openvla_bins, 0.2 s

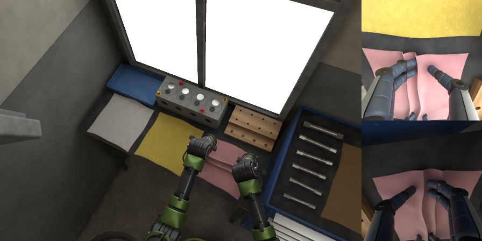R 281 229 1237, 7 43 90, -46 81 -36, 22, tips 0 -20 146, 12 19 146, -12 18 147. L 123 153 1286, 7 44 90, 52 -78 34, 22, tips 0 20 146, 12 -19 147, -12 -18 147. Base. Camera 1247, -7 -44 -90

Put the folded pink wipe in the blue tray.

128 128 128 128 128 128 41 128 130 128 128 126 128 128 126 128 128 128 128 128 128 128 40 128 125 128 128 130 128 128 130 128 128 128 128
